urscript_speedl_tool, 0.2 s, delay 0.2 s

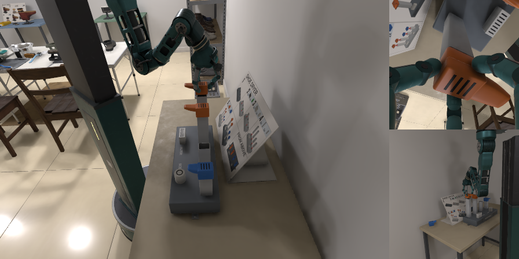R 10 397 775, -8 99 9, -100 -8 2, 40, tips 0 -25 152, 27 16 152, -24 14 152. Base. Camera 689, -3 62 78, 100 6 0

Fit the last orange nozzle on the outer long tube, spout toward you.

speedl(in_tool([0.000, -0.001, 0.013, -0.04, 0.03, 0.01]), a=5)
rq_move(212)
set_thumb([0.000, 0.000, 0.000])
set_index([0.000, 0.000, 0.000])
set_middle([0.000, 0.000, 0.000])
set_base([0.000, 0.000, 0.00])
